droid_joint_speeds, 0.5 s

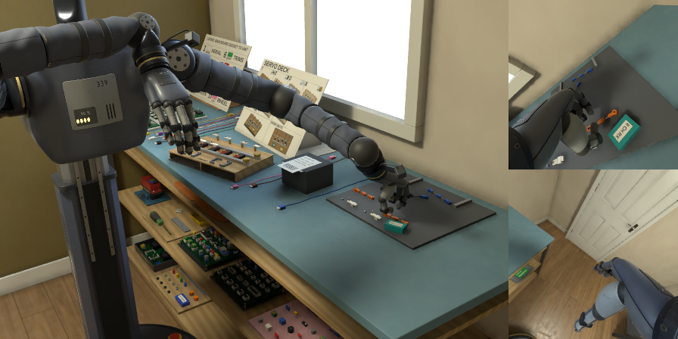R joints 113 8 -86 108 77 -96 100, 435 73 1168, 0 0 -100, 100 0 0, 96, tips 15 -12 123, 21 106 124, 4 106 125, -13 107 122, -28 104 102. L joints 23 63 -29 74 29 -83 98, 458 647 830, 0 0 -100, 6 -100 0, 7, tips 18 -31 106, 18 -63 108, 7 -43 74, -10 -40 66, -21 -39 60. Torso joints 729. Base. Camera 1408 -343 1544, -79 47 -40, 53 85 -5

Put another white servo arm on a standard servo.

[0.00, 0.00, 0.00, 0.00, 0.00, 0.00, 0.00, 0.00, 0.000, 0.000, 0.000, 0.000, 0.000, 0.000, 0.000, 0.000, 0.000, 0.000, 0.000, 0.000, 0.000, 0.000, 0.000, -0.01, -0.07, -0.02, -0.09, -0.05, 0.07, 0.02, 0.93, 0.000, 0.000, 0.000, 0.000, 0.000, 0.000, 0.000, 0.000, 0.000, 0.000, 0.000, 0.000, 0.000, 0.000, 0.000, 0.000, 0.000, 0.000, 0.000]
